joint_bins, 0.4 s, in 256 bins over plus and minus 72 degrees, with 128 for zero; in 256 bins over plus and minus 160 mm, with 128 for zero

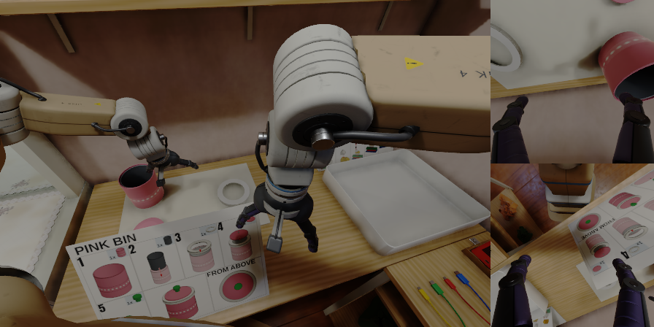R joints 112 -15 -90 90 -84 20 106, 282 31 303, 0 0 -100, 0 100 0, 126, tips 0 -74 146, 0 74 147. L joints 96 54 -117 101 -59 -28 71, 471 429 168, 42 22 -88, -44 90 0, 126, tips 0 81 142, 0 -78 144. Torso joints 584. Base. Camera 95 30 677, 67 23 -70, 32 -95 0

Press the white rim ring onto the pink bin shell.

128 128 128 128 128 128 128 255 128 128 128 128 128 128 117 102 129 105 143 143 100 255 128 132 126 128 121 126 128 128 128 128
